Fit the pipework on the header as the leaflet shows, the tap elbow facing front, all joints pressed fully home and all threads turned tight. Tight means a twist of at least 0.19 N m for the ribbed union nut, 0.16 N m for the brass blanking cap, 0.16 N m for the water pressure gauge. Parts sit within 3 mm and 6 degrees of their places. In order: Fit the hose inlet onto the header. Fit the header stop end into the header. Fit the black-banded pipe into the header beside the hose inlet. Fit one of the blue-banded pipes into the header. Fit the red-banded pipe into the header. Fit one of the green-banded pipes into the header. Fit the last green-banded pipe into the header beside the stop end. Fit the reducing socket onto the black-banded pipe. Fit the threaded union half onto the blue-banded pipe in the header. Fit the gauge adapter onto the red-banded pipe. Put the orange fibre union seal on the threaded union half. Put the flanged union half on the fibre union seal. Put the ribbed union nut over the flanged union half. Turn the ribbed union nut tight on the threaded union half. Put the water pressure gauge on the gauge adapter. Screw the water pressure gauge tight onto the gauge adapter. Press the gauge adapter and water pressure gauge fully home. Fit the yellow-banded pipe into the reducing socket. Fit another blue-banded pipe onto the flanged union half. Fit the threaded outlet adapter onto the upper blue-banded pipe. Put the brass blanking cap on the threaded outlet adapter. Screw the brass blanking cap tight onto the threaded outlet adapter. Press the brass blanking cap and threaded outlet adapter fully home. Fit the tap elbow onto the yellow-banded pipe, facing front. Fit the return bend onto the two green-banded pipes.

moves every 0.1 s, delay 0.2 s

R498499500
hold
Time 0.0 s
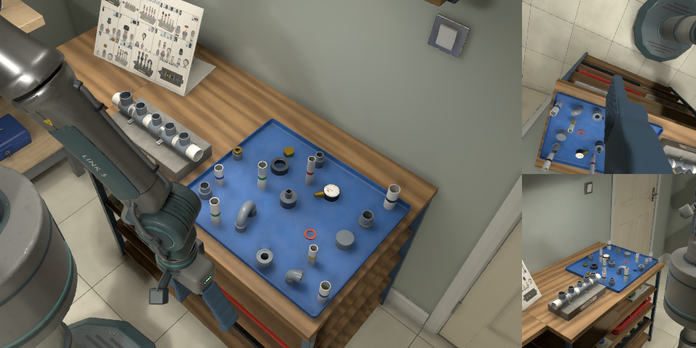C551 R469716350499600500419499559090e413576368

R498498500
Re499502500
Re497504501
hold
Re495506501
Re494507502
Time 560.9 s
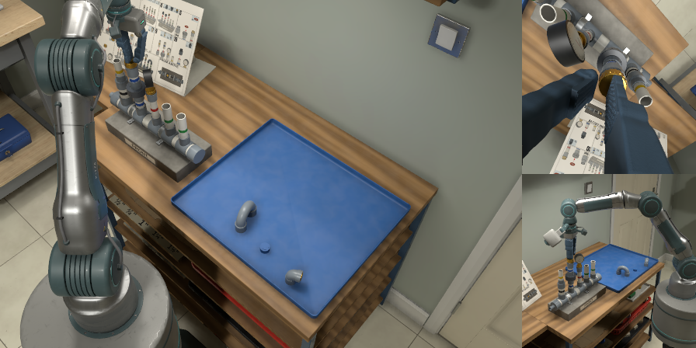C551 R414727533501600500405501532015e413656438

R499520496499548500500
R498523497498551500500
R497524497498552500500
R496525497498552500500
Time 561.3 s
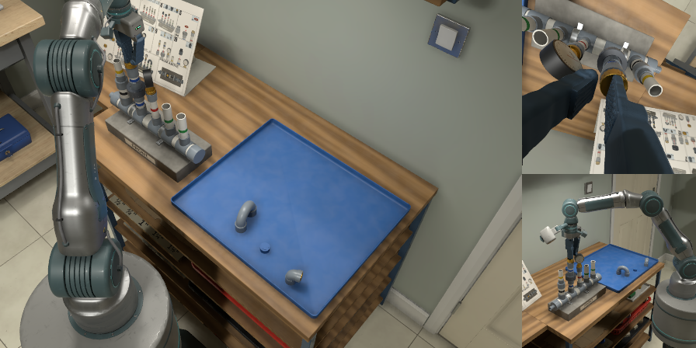C551 R414727532500600501432499573015e413656437

R496526498498552500500
R496526498498552501500
R496525499497551501500
R496526500497551501500
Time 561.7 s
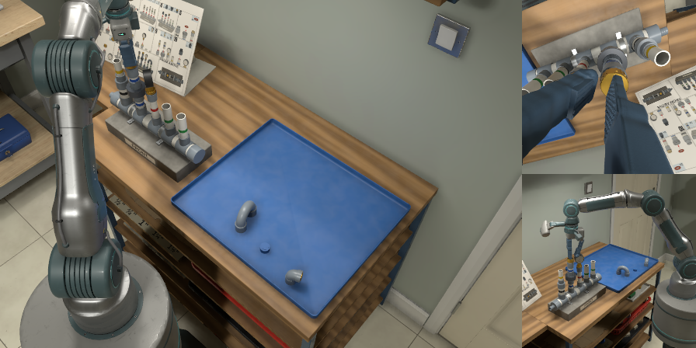C551 R414728531501600502495498600015e413655436

R496526501497552500500
R496526500497549501500
R497526499497532501500
R498526499497514501500
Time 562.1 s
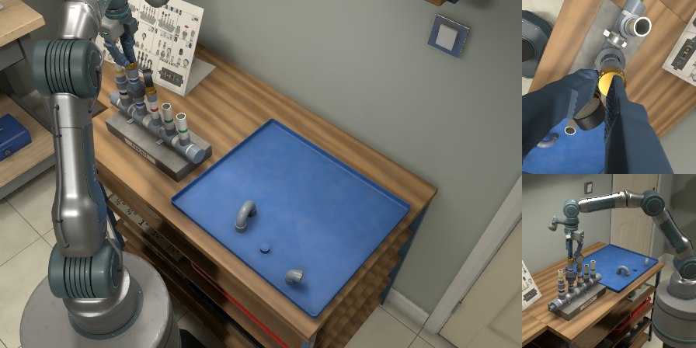C551 R413727532502600502561497580015e412655437

hold
hold
R497521499
R497518499
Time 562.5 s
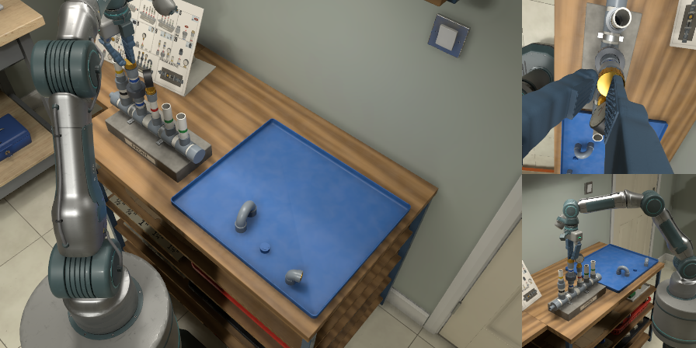C551 R413728532502600502575498566015e412656437

R498514500
R498511500
R498508499
R498505499
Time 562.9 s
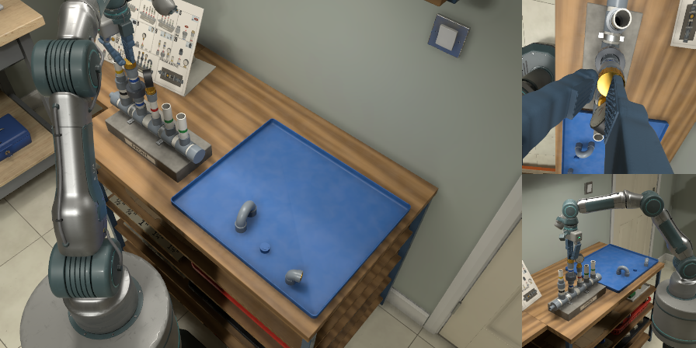C551 R413728532501600501575498566015e412656438

R499502499
R499500498
R499498498
R499496497
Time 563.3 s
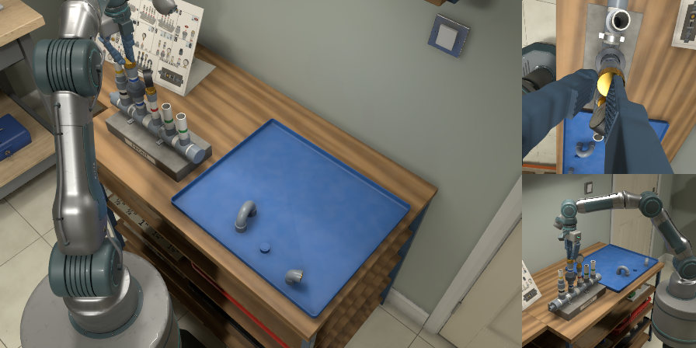C551 R412727533501600500575499566015e412656438

R500494498
R500494497
R500496498
hold
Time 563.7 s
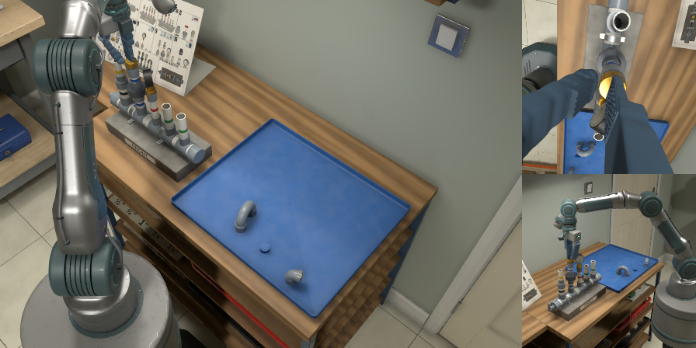C551 R412726532501600499575500566015e412656438

hold
hold
hold
hold
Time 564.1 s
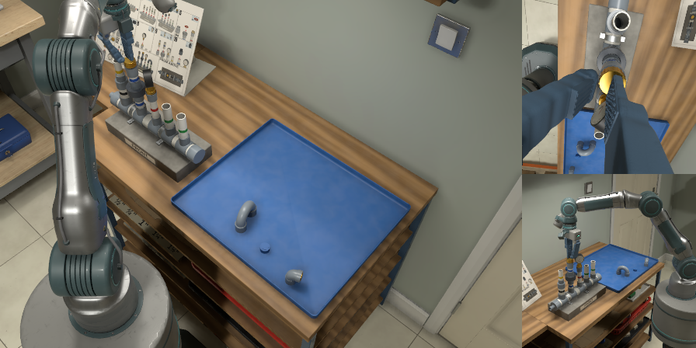C551 R412726532501600499575500566015e412656438

hold
hold
hold
R502498500500498500506
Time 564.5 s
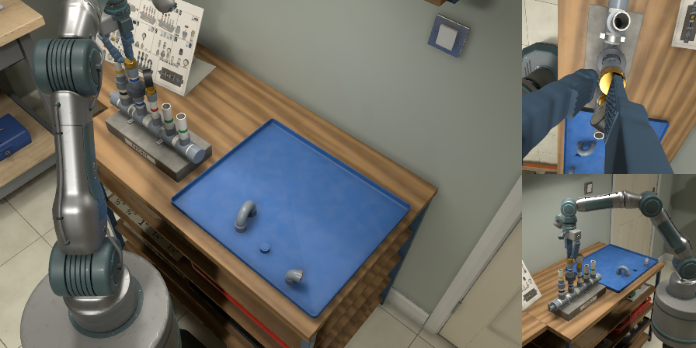C551 R412726532501600499575500566015e412656438

R504498503500495500525
R507499507500491500500
R509500510500488500512
R509504509500488500500
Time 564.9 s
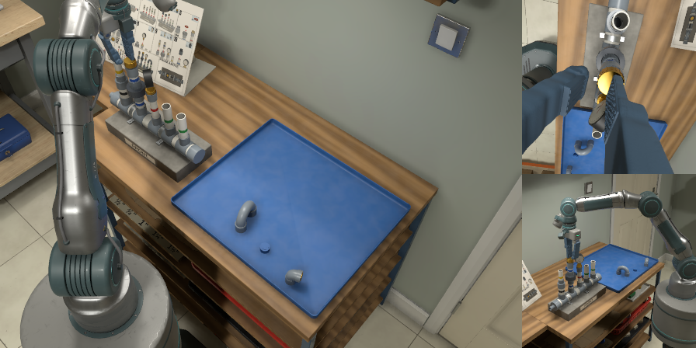C551 R413726534501600499572500569040e413657440

R507510506501491500500
R503517502501495500500
R501522499500498500495
R500520498
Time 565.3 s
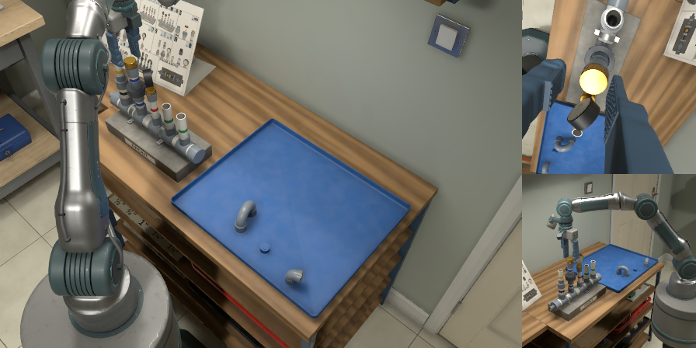C551 R416729537501600499561500579048e414660443

R500514498
R499506497
R499501498501500500500
hold
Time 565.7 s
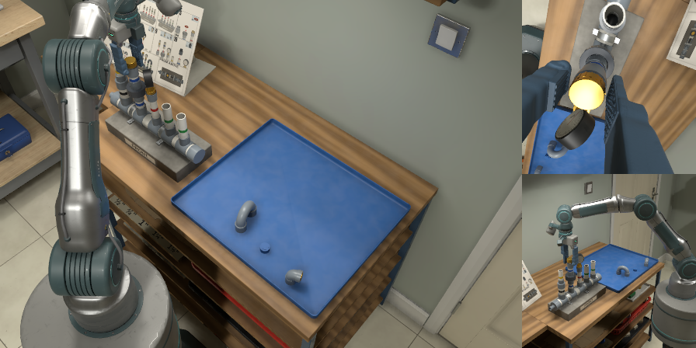C551 R416736537501600499560501580043e414660443

hold
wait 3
R500498498500500500494
R500499497500500500489
hold
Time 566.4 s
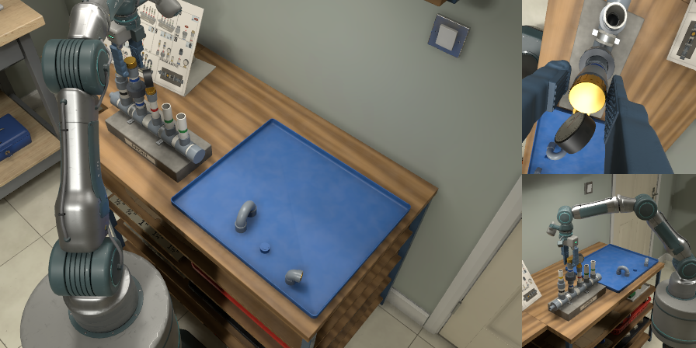C551 R416736537501600499560500580043e414660443

R499500497500500500463
R500501498
R500502498
R500504498
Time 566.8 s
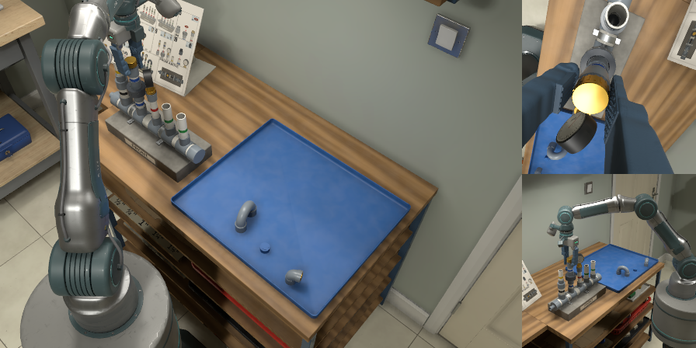C551 R416736537501600500560500580034e413660443

R500506498
R500508498
R500509498
hold
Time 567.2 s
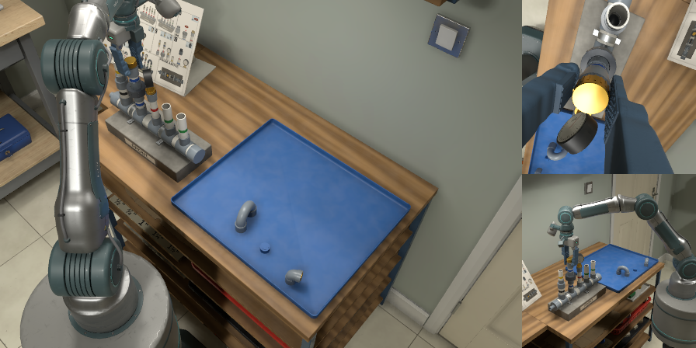C551 R416737537501600500561500580034e414660443

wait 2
R501507498
R501505499
R501503499
R501501499
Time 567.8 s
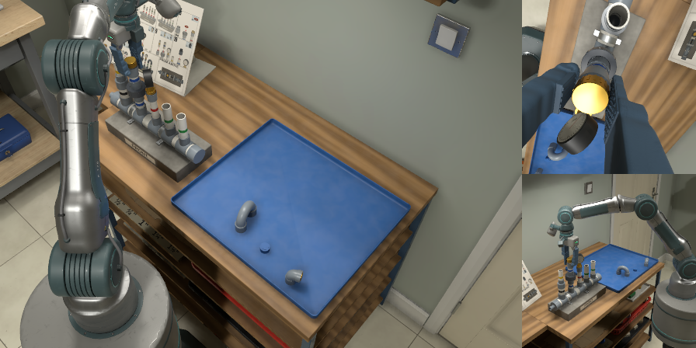C551 R416737537500600499561501580034e414660443

R500500499
R500499499
R500498499
hold
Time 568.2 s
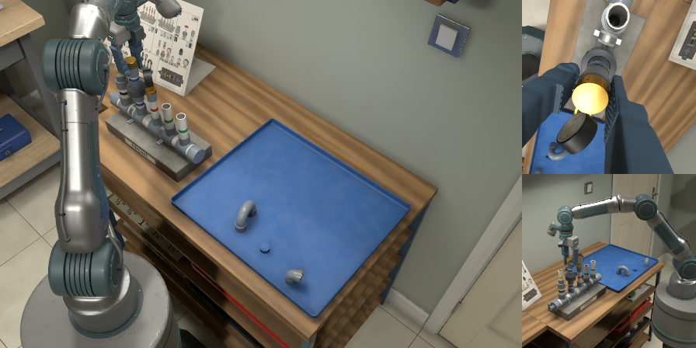C551 R416737537500600499560501580034e414660443

R501497498
hold
hold
hold
hold
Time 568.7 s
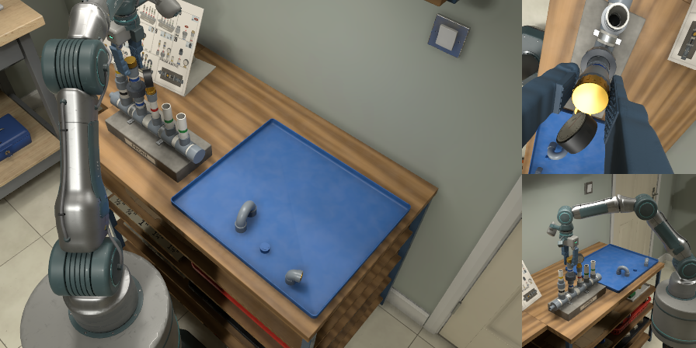C551 R416736537500600499560500580034e414660443

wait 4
R500498499
R500499499
R500500498
R500501498
R500501498
hold
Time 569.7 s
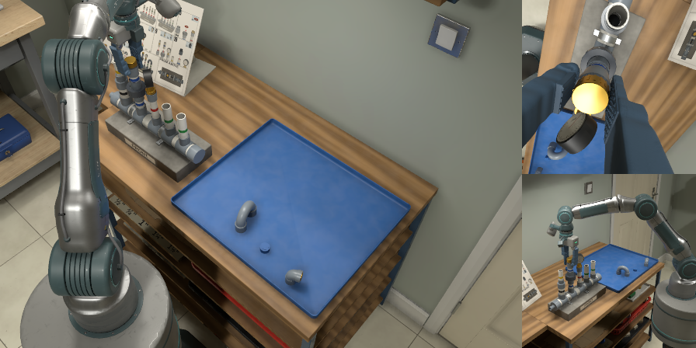C551 R416737537501600499560500580034e414660443

hold
R500499499
hold
hold
hold
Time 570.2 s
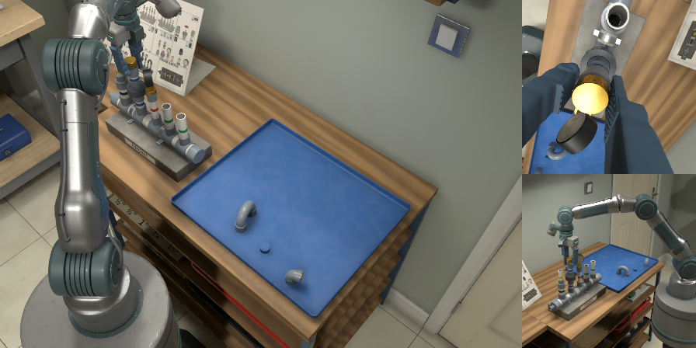C551 R416737537501600499560500580034e414660443

R500499498501500500512
hold
hold
hold
R500498499
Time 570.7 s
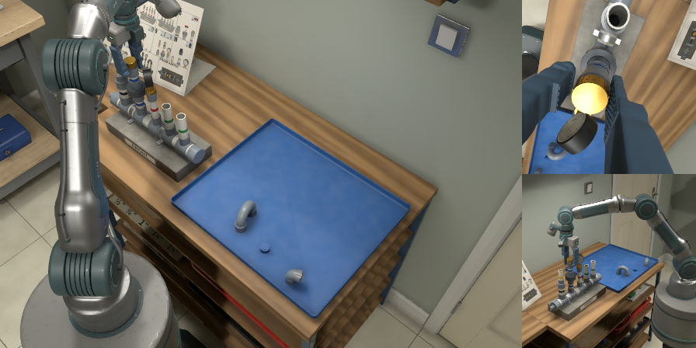C551 R416737537501600500560500580046e413660442

R501499500
R502500500
hold
hold
hold
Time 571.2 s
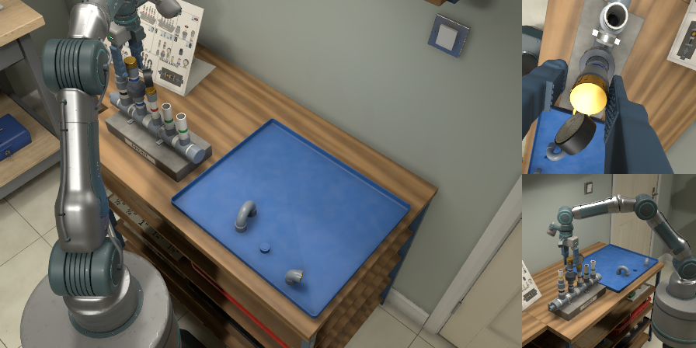C551 R416737537501600500560500580046e414660443

R499489499
R500478498
R502462496500498500500
R505453492500495500500
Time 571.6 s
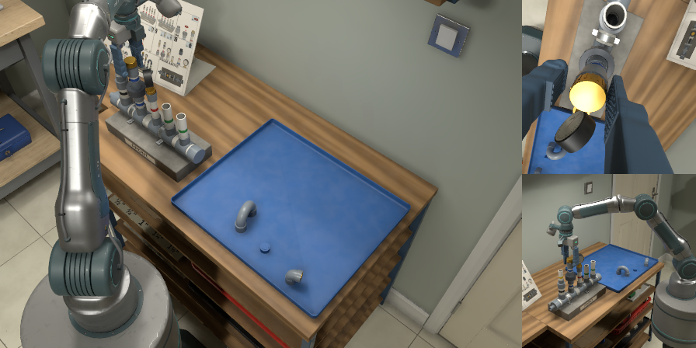C551 R416734537501600500560500580046e414660442

R512462483500489500500
R518479475500484500497
R522497469499481500500
R522505469500480500500
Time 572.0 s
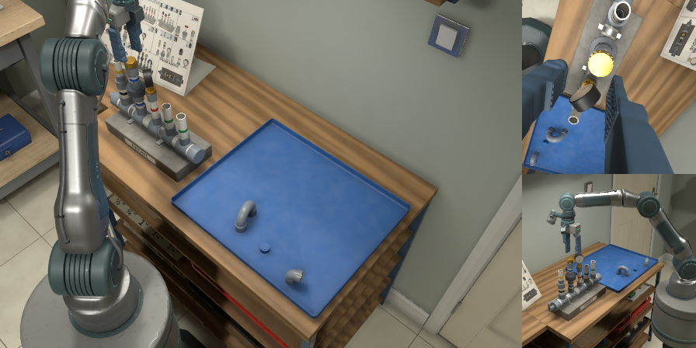C551 R420720532501600500549500587046e415655437

R522510470500479499500
R522510469500479499500
R522510469500480500500
R522510469500480500500
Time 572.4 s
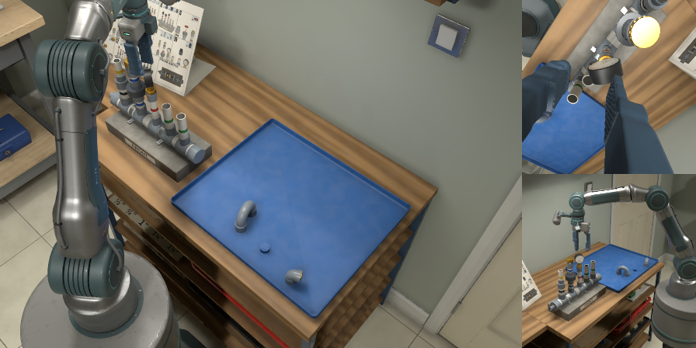C551 R429723520501600500522500598043e418649426

R522510469499480500500
R522510470499480500500
R522510470500480500500
R522509469500480500500
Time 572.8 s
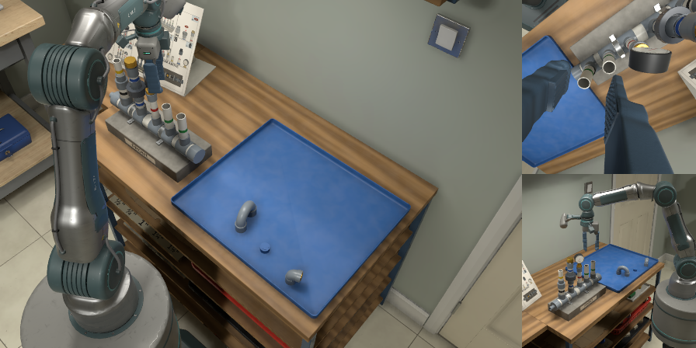C551 R438728508500600499494501600043e420645417

R522509469500479499500
R522510469500479499500
R522510469499480500500
R522510469499480500500
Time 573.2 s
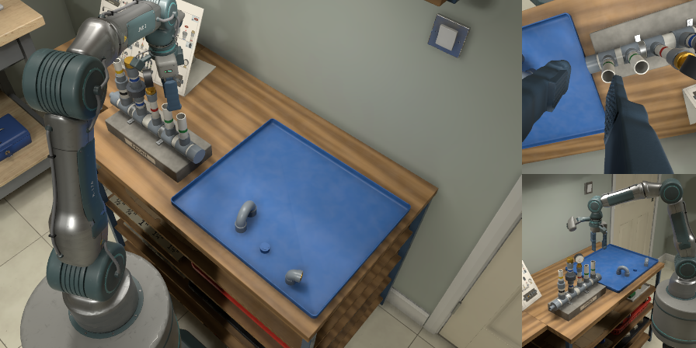C551 R447733497501600500465500594043e421642409

R522510470500480500500
R522510470500480499500
R522510470500480499500
R522510470499480500500
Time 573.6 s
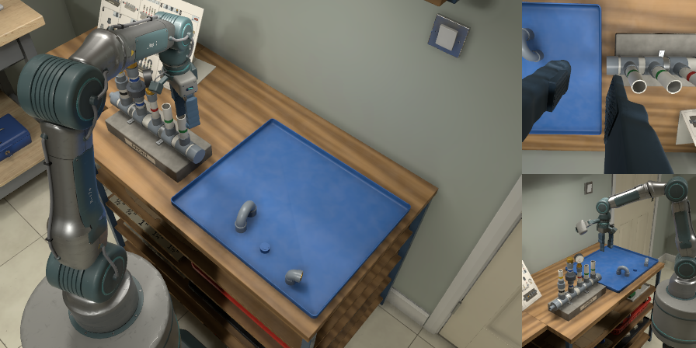C551 R456737485500600500440500580043e422640402

R522510469499480500500
R522510470499479500500
R521510470500479499500
R521510470500480499500
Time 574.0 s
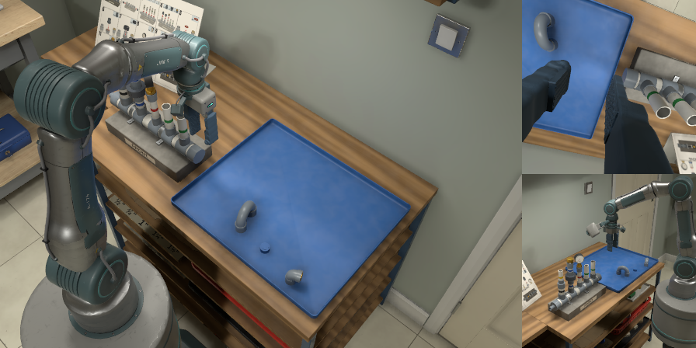C551 R464741475500600499422500563043e423640398

R521510469499480499500
R522510470499480500500
R522510470499479500500
R521510470500480500500
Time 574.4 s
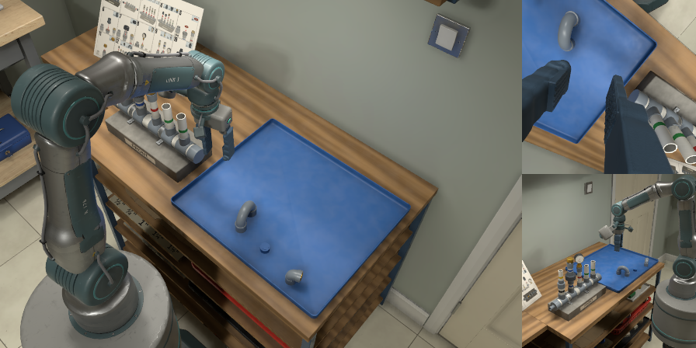C551 R472746463500600499408500538043e423639394

R521510470500480499500
R521511470499480499500
R522511470499479499500
R521511470499479499500
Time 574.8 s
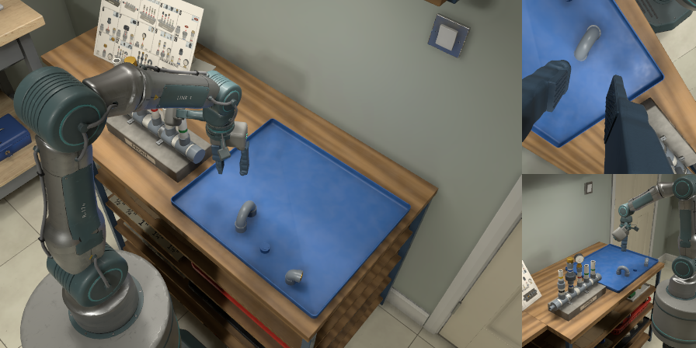C551 R482751450500600500400500507043e425639391

R521510470499480499500
R521510470499480499500
R522510470499480500500
R522510470500480499500
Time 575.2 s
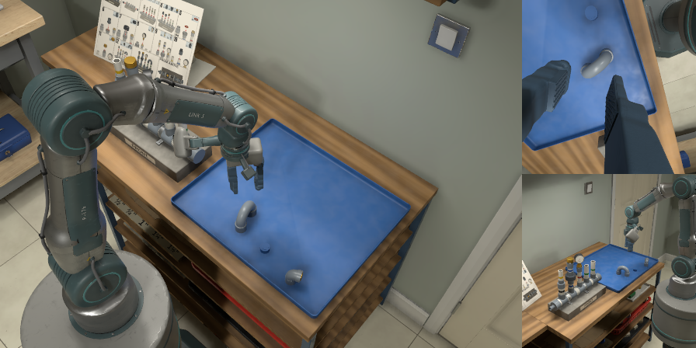C551 R491756438500600499402500478043e428639390

R521510471499480499500
R521510471499479499500
R521510471499479499500
R521510470499480499500
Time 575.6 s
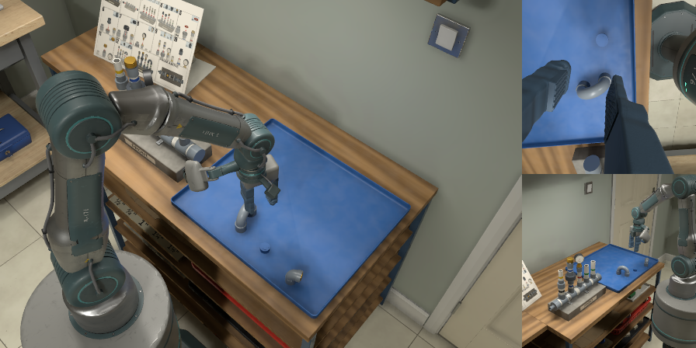C551 R500760427500600500413499451043e433640390

R521510470499480499500
R521510471499480500500
R521511471499480500500
R521511471499480499500
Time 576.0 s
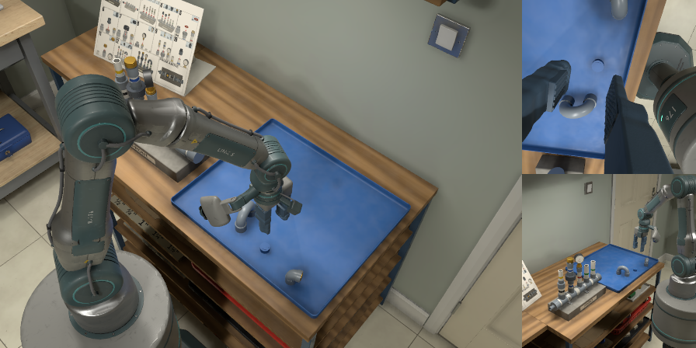C551 R509765415499600500430499429043e440641389

R521512470500479499500
R520514471500480499500
R518527475499483499500
R514538481499487499500
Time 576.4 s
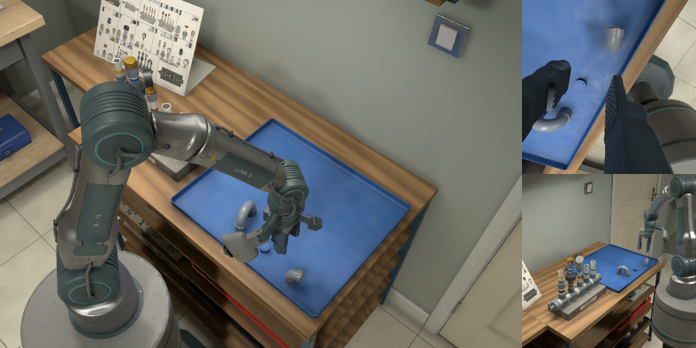C551 R518770404499600500453500412043e448644387

R507538489499492500500
R502527496
R498513499
R498504500
